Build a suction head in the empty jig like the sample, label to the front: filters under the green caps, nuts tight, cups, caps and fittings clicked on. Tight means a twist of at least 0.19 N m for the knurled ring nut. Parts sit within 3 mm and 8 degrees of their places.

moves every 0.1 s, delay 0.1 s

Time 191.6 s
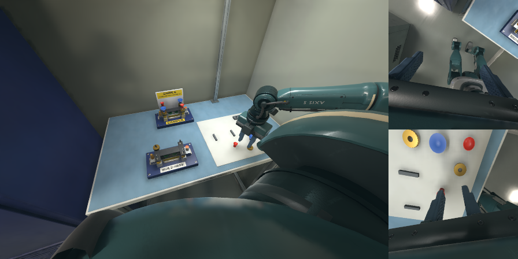C545 R556609337500600498570499428034e616530299 L418538257500600499582500557110e385498191 E466546

R514503501500483499500
R511502501500488499500
R508501501500492500500
R505501501500495500500
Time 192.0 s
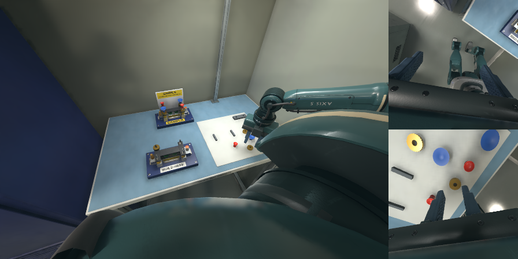C545 R562611338501600498586498449034e617528296 L418538257500600499582500557110e385498191 E466546

hold
hold
hold
R500506500
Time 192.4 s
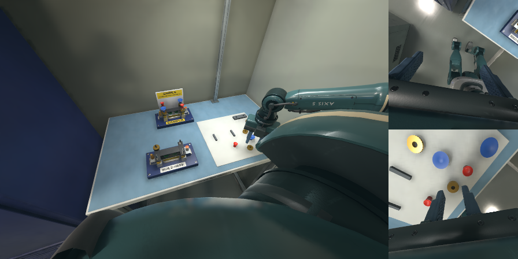C545 R564611338501600498588498453034e617527295 L418538257500600499582500557110e385498191 E466546

R500512499
R500515500
R500515501501500500500
R500512500
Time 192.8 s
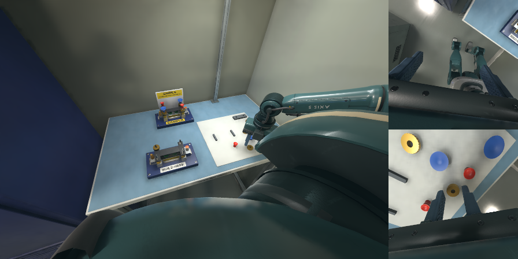C545 R564616338501600498588498453034e617528297 L418538257500600499582500557110e385498191 E466546

R500507500
hold
R500501500
R500500500500500500467
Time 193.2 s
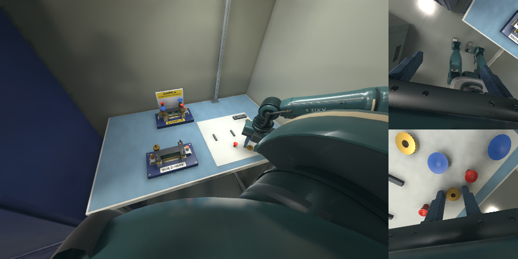C545 R564619338501600498588498453034e616528298 L418538257500600499582500557110e385498191 E466546

hold
hold
hold
hold
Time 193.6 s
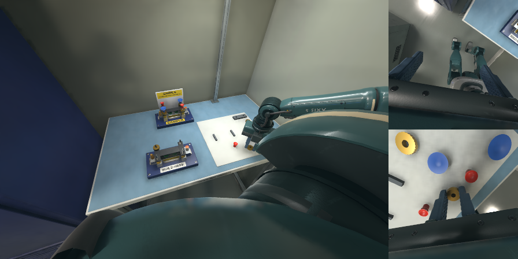C545 R564619338501600498588498453023e616528298 L418538257500600499582500557110e385498191 E466546

hold
R500494500
R499487499500499500500
R497482499500496500500
R493482499500493500500
